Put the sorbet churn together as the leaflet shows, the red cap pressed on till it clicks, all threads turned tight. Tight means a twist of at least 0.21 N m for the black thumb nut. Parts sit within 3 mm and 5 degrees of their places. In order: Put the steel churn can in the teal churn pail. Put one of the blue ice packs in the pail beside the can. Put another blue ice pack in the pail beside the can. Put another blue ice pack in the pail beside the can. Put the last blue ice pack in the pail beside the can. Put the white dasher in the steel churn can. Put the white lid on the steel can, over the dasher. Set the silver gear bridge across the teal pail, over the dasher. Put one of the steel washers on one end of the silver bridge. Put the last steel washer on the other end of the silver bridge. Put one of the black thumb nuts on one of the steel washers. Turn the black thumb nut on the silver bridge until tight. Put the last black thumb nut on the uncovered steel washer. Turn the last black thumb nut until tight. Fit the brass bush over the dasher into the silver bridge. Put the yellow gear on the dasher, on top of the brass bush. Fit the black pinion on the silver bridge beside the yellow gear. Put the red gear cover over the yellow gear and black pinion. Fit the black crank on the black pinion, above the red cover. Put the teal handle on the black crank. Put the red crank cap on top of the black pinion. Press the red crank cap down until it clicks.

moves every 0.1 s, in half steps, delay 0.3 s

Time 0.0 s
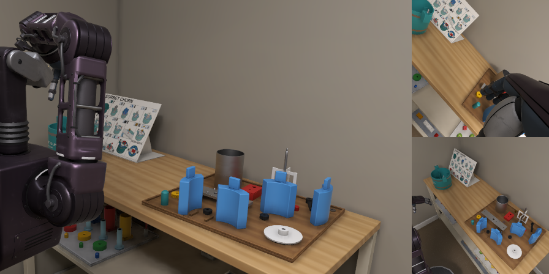C513 R405538525500600500552500585080t513490603i518589604m503590605r489590602l476588586e439501454

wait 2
Ri501500500r500491501l500498501
Rm501500500r500464495l502480506
Ri502500500m502500500r502446473l505455497
Rr502455456l506448474
Rl504465460
hold
Rl500499486
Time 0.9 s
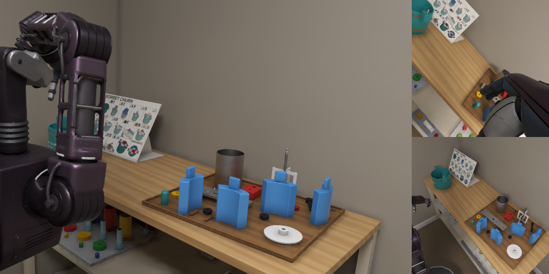C513 R405538525500600500552500585080t513490603i519589604m505590605r490544589l479556590e439501454

Rr500500498l501500498
R500498500r500500498l501500498
R500488500l500501498e500488500
R500476502r500500498e500476500
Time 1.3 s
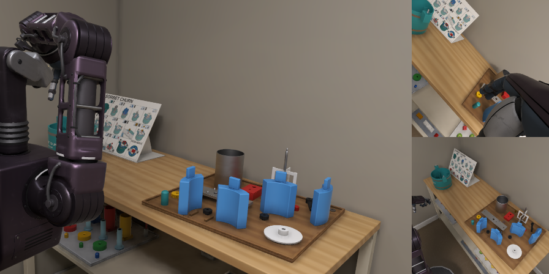C513 R405538525500600500552500585080t513489603i520589604m505590605r491533559l482532552e439501454

R498464502e500462500
R498456502e500456500
R498446500r500500499e500452500
R500442500e498452500
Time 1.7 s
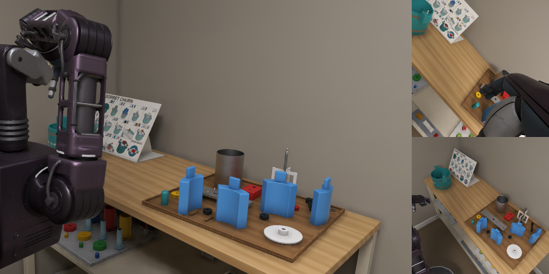C513 R406534525500600500552500585080t513489603i520589604m505590605r491533557l482533551e439497454

R500446500e500454500
R498454502r500501499e500454500
R498454502e500454502
R498454502e500452500
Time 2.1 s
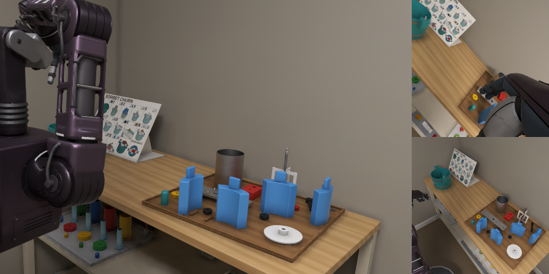C513 R406524525500600500552500585080t513489603i520589604m505590605r491533556l482533550e439488454

R500452500e500452500
R500452500e500452500
R500452500e500452500
R500454502e500454500
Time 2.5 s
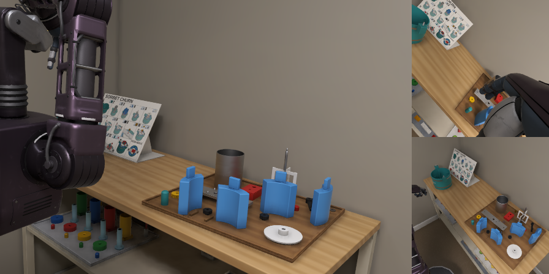C513 R405515525500600500552500585080t513489603i520589604m505590605r491534555l482533550e439479454

R498454502e498454500
R498456502e500454500
R498456500e500454500
R500456500e502454500
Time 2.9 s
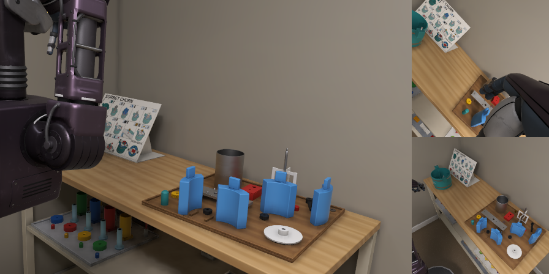C513 R406505525500600500552500585080t513489603i520589604m505590605r491534555l482533550e439470454

R500454500e502454500
R500456500e502454500
R500460502e500454500
R500468502e500456500
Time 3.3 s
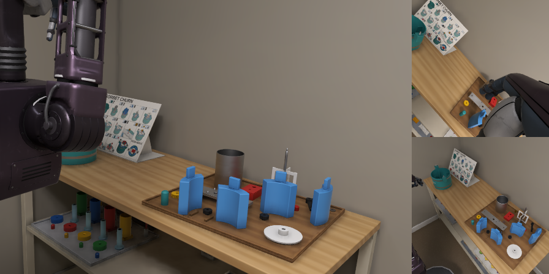C513 R405496525500600500552500585080t513489603i520589604m505590605r491534555l482533550e439461454

R498480502e500470500
hold
hold
hold
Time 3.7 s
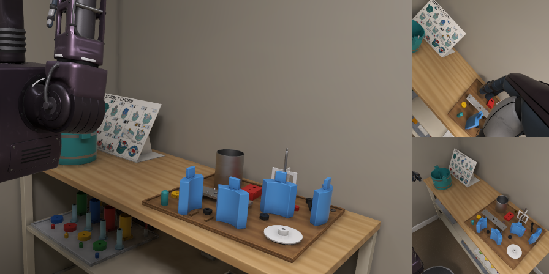C513 R406489525500600500552500585080t513489603i520589604m505590605r491534555l482533550e439452454

hold
hold
R498500502500500502500
R491504502500502510500
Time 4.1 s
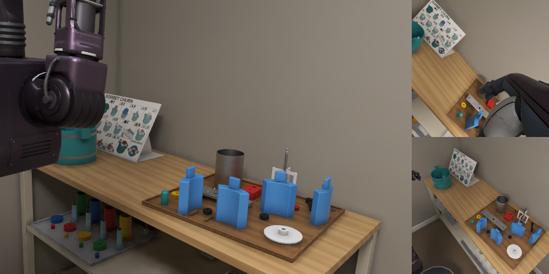C513 R405489525500600500552500585080t513489603i520589604m505590605r491534555l482533550e439452454

R481510504500506520500e506500503
R470514508499508535500e506500503
R457516510497514548500e509502506
R445514512496520564500e515504509
R436510516493528578500e520504512
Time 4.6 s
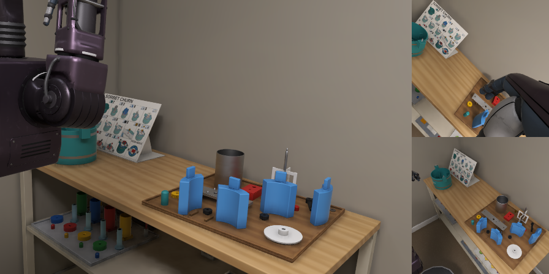C513 R402491526487599500554507584080t513489603i520589604m505590605r491534555l482533550e440452455

R433498522489536590500e522504512
R432484528485546601500e526504515
R436468537476558614500e528506515
R448452549468570624500e531508518
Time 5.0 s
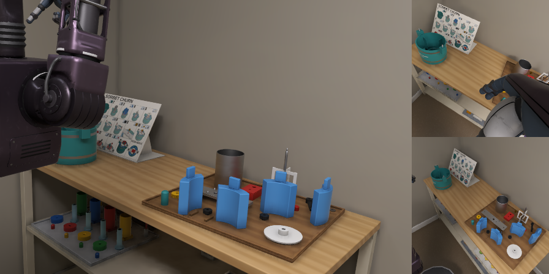C513 R389492528442582502557538573080t513489603i520589604m505590605r491534555l482533550e443453457

R473438566461580631500e533510519
R506430585451590639500e535512519
R547432603439600647500e537514519
R592444615431608658500e537514519
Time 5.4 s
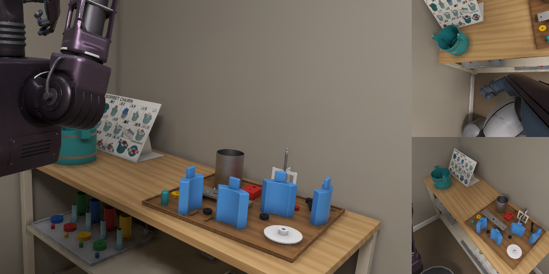C513 R377482538406520529530587539080t513489603i520589604m505590605r491534555l482533550e448454460

R632468617426612661500e539516520
R663498607426614661500
R679528585431612660500
R686554562439612657500e534516515
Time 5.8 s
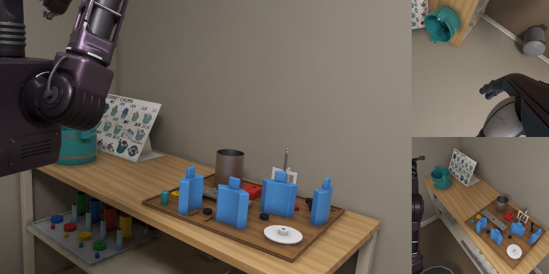C513 R394469561460470587445584504080t513489603i520589604m505590605r491534555l482533550e455457464

R682576537448610653500e532516512
R668586514458610645500e528516512
R652594493466610636500e526516511
R633598475474608625500e523514508
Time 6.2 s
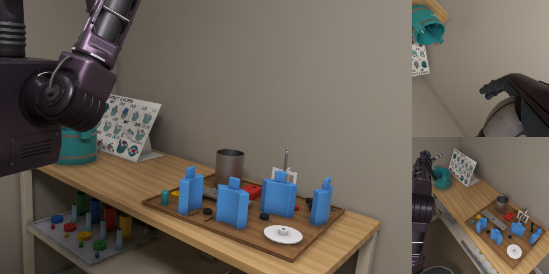C513 R432479575544517588410506544080t513489603i520589604m505590605r491534555l482533550e462460467

R616598459480608612500e523512508
R595592451485606597500e519512508
R578586444488602583500e517512509
R564578443490596571500e515512507
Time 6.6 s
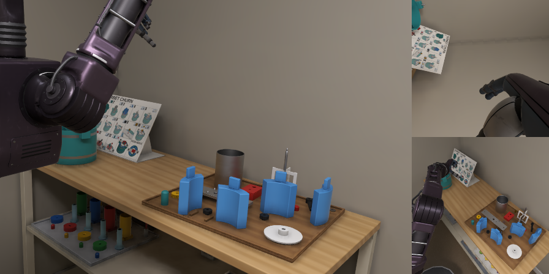C513 R459500570550576541478465591080t513489603i520589604m505590605r491534555l482533550e467463469

R550566442491588557500
R539556446491580547500
R527546452491568537500
R518536459493556527500
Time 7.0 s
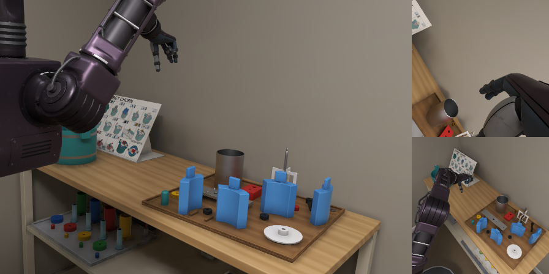C513 R472516558521597511553480583080t513489603i520589604m505590605r491534555l482533550e470466470

R512526468494542519500
R506516479496528511500
R502508488497514506500
hold
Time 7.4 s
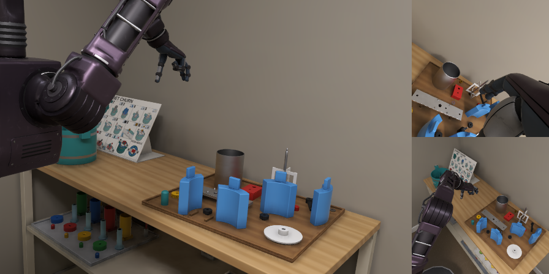C513 R476524550502600501583497556080t513489603i520589604m505590605r491534555l482533550e472467471

hold
hold
hold
hold
R494498501
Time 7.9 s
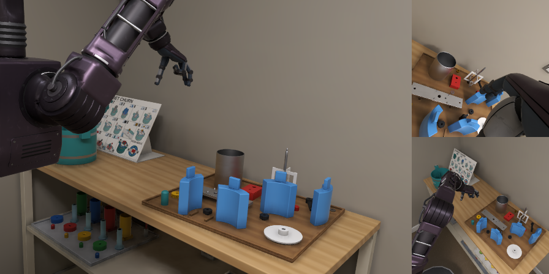C513 R477525548500600500586500551080t513489603i520589604m505590605r491534555l482533550e472467471

hold
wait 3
B503503502
B508509505
R495500503 B515516508
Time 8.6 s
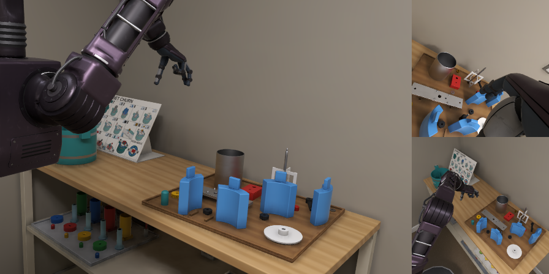C513 R477525548500600500586500551080t513489603i520589604m505590605r491534555l482533550e472467471

B521522511
B527529515
B532535518
B536540521
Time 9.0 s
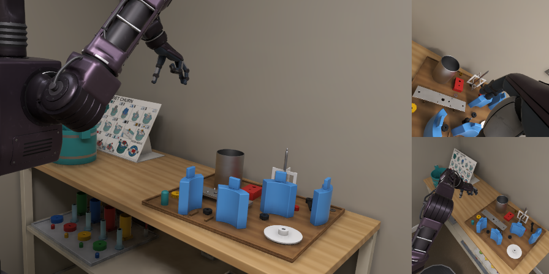C513 R472525557500600500585500553080t513489603i520589604m505590605r491534555l482533550e469467481

B540545523
B543548525
B545551526
B546552527
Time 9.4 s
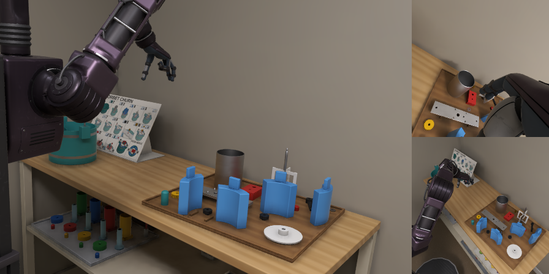C513 R458525583500600500582500558080t513489603i520589604m505590605r491534555l482533550e460467506

B547553527
B547552527
B546551527
B544548525
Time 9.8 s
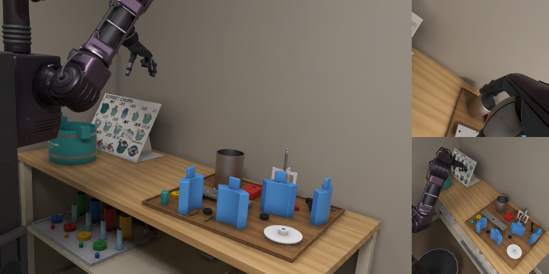C513 R438525617500600500577500564080t513489603i520589604m505590605r491534555l482533550e446467539

B541545523
B538542522
B533537520
B528531517
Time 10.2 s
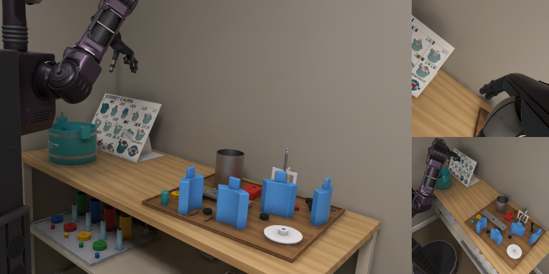C513 R416525646500600500572500569080t513489603i520589604m505590605r491534555l482533550e430467570

B523525513
B517519509
B511512506
hold
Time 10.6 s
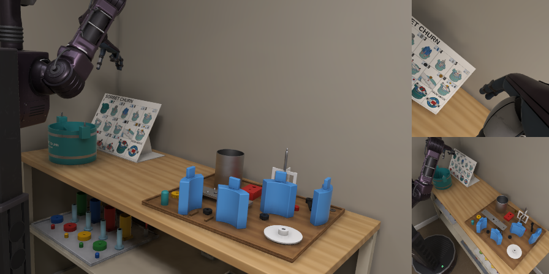C513 R400525665500600500568500573080t513489603i520589604m505590605r491534555l482533550e418467589

hold
hold
R527512499500496500500t500511501i500485501m500488500 B500500500
R552528506500494500500e555522500
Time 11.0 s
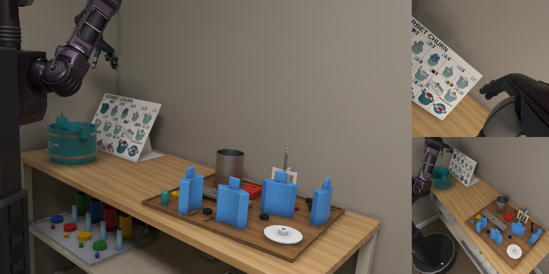C513 R397525668500600500567500574080t513489603i520589604m505590605r491534555l482533550e416467593

R590546507500490500500t500512501i500487500m500488500e593544495
R617556506500488500500t500504500i500502500m500499500e616564492
R636562502500488500500t500515500i500495500m500493499r500500499l501500499e625582483
R637564498500490500500t500505500i500497500m500495500r500499500e619592476
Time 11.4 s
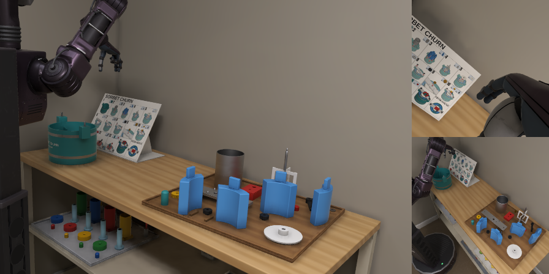C513 R406530669500600500565500576063t513500604i520574605m505578605r491534555l482533550e425471593

R636564493i500497500e604592469
R634562491502496498500t500509499i500496500m500494500r501500500e588590464
R633562485502500498500t500499500i501500500m500499500r500501500e577588460
R634562479500506500500t500498500i500500499e563580457
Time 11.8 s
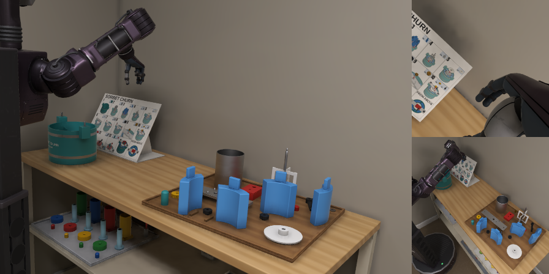C513 R433542669499600499559501581051t513508605i520572605m505573605r492533555l482533550e448488589

R634562471500514500500i500502500l500500501e551572457
R633562463500518498500
R631560454500524498500
R628558449501528496500
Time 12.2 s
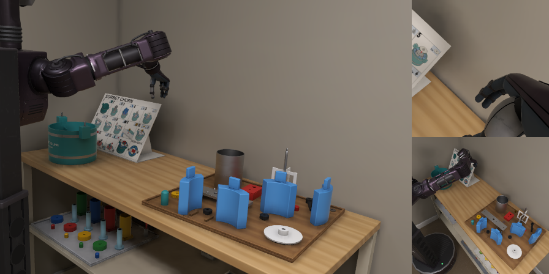C513 R460555666499600500562501579050t513508605i520571605m505571605r492534555l482533550e461504581

R625558441501534496500
R621558434501538494500
R618558425503542494500
R615556420503544493500
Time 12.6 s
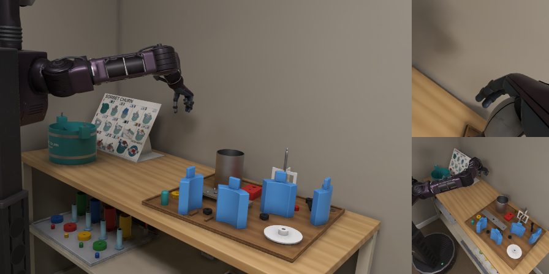C513 R486567656501600500575500566052t512507605i520572606m505571605r492534555l482533550e466513573

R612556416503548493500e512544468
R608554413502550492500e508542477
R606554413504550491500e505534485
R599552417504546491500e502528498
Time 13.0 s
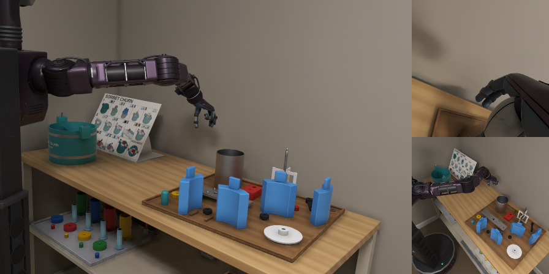C513 R509578641504600501591496542052t512507605i520572606m505571605r492534555l482533550e469521566

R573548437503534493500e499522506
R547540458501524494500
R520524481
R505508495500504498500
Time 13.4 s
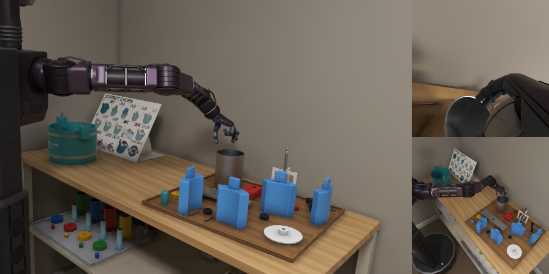C513 R529589626509600501599491512052t512507605i520572606m505571605r492534555l482533550e470527565

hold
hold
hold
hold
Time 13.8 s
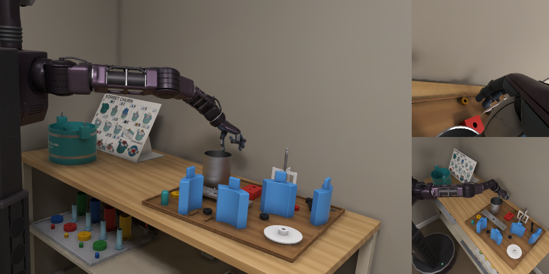C513 R532592623511599501599489507052t512507605i520572606m505571605r492534555l482533550e470528566

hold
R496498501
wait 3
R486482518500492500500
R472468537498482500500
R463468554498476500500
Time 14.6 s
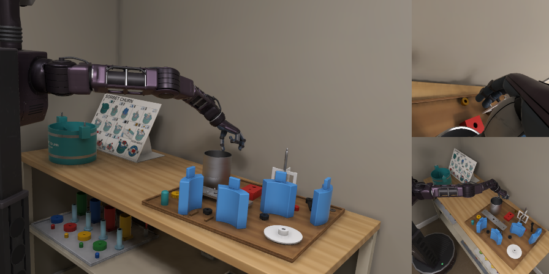C513 R532592624511599501599489507052t512507605i520572606m505571605r492534555l482533550e470528566

R461482556498476500500
R474492538498482500500
hold
hold
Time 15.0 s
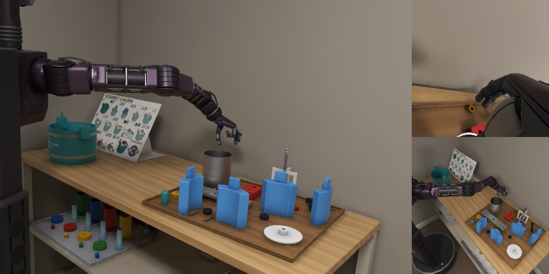C513 R526587632511599501597489521052t512507605i520572606m505571605r492534555l482533550e469526568

R496498497
hold
hold
B501502496
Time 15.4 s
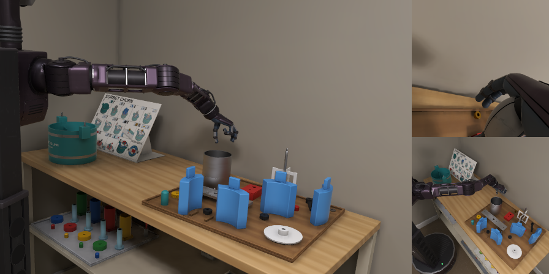C513 R525587635511599501596489525052t512507605i520572606m505571605r492534555l482533550e469526569

B503507483
B506514466
B508521450
B510526440
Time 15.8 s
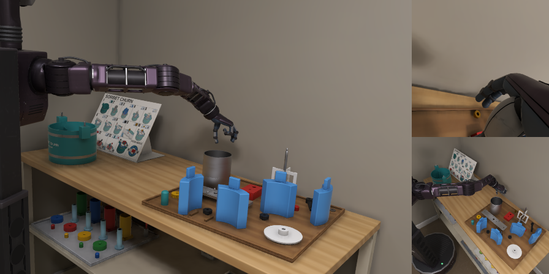C513 R526587632511599501597490523052t512507605i520572606m505571605r492534555l482533550e468526568

B511528434
R498498500 B511526436
B510523443
B508519455
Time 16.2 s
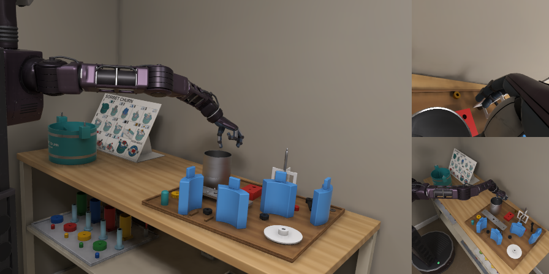C513 R529587608511599499599489506052t512507605i520572606m505571605r492534555l482533550e462526554

B505512471
hold
hold
hold
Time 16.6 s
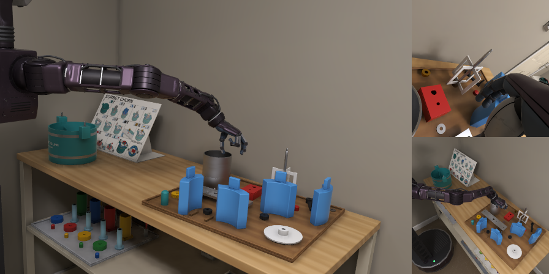C513 R530587589510599497599489493052t512507605i520572606m505571605r492534555l482533550e456526544

hold
hold
R486498522500492500500
R479502545500482500500
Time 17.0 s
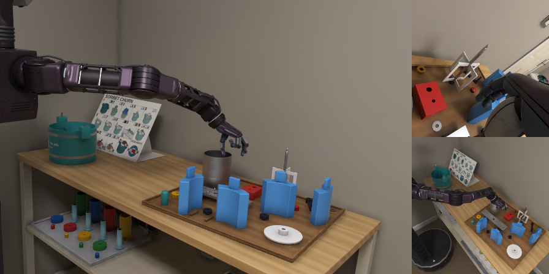C513 R530587588510599497599490493052t512507605i520572606m505571605r492534555l482533550e456526544

R467504575502470500500
R460506594502462500500
R451506605502456500500
R454508601502458500500
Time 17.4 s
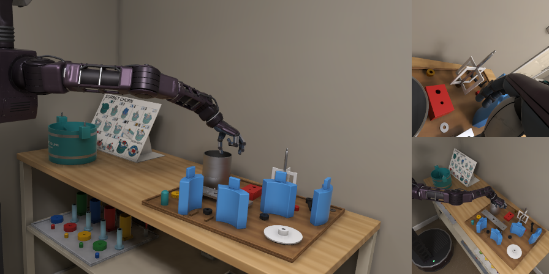C513 R527588596510599499599490503052t512507605i520572606m505571605r492534555l482533550e456526546

R465512577502468498500
R477520546502480498500
R488514520502490500500e501502515
hold
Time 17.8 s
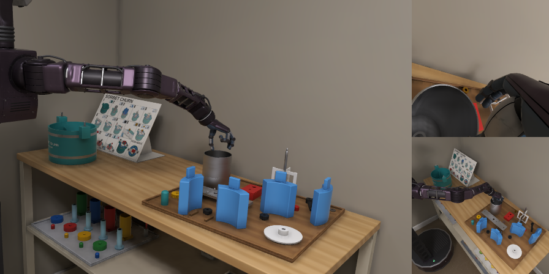C513 R519590615510599502595490529052t513507605i520572606m505571605r492534555l482533550e456527553

hold
hold
hold
hold
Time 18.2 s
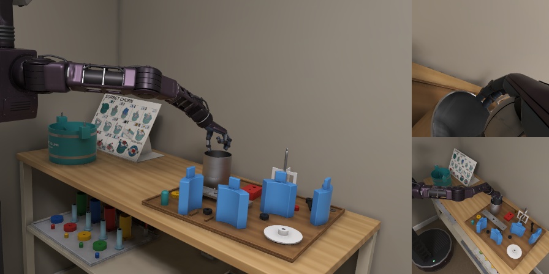C513 R518592617510599504594490533052t513507605i520572606m505571605r492534555l482533550e456527555

R498498498
R499498496
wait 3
R496516501
R496534501
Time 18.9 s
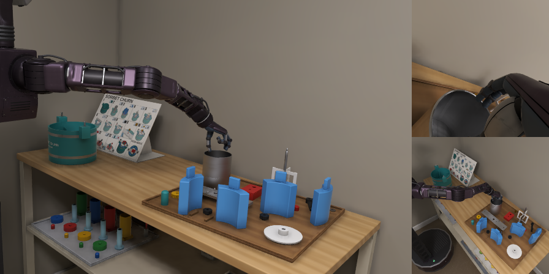C513 R518592617510599504594490533052t513507605i520572606m505571605r492534555l482533550e456527554

R496550501
R496552499
R498548500
R498540500
R496524499
